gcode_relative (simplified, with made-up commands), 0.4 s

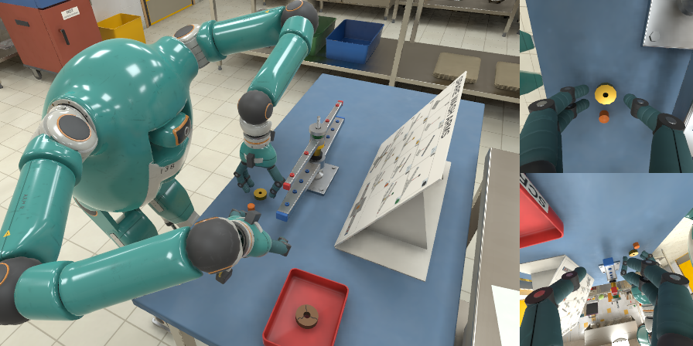R 504 -193 112, -4 72 -70, -99 8 15, 58, tips 0 -38 146, 12 37 146, -12 37 147. L 405 -10 32, 1 1 -100, 100 -3 1, 49, tips 0 34 146, 12 -33 147, -12 -32 147. Base. Camera 716 -601 663, -35 67 -66, 90 44 -4

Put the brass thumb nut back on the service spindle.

T2 G91 G1 X1.1 Y0.1 Z-13.4 A0.0 B0.0 C0.0 S30.7
T2 M100 (thumb) 0.0 -11.1 -3.0
T2 M100 (index) 0.0 7.6 -1.9
T2 M100 (middle) 0.0 7.5 -1.7
